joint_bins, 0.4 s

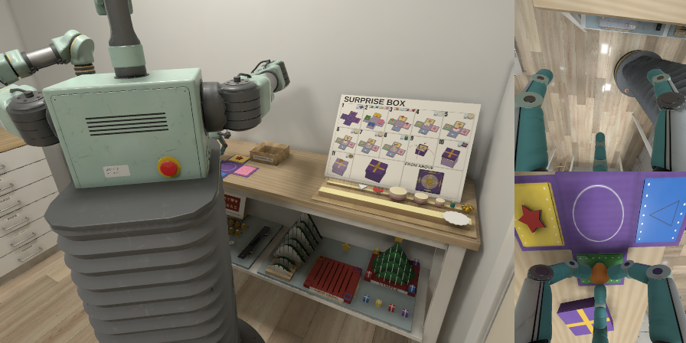R joints 92 25 -109 95 114 -83 -18, 509 -101 845, 1 2 -100, -38 93 2, 25, tips 0 -22 132, 17 10 132, -17 10 132. L joints 103 53 -84 112 -122 128 -74, 439 267 1056, 0 0 -100, 0 -100 0, 142, tips 0 82 147, 71 -41 147, -71 -41 147. Torso joints 345. Base. Camera -653 -199 1342, 89 -6 -44, -9 -99 -4

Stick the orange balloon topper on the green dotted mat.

126 124 128 123 128 127 124 18 128 128 128 128 128 128 128 128 128 128 128 128 128 128 128 128 255 128 128 128 128 128 128 128 128 128 128 128 128 128
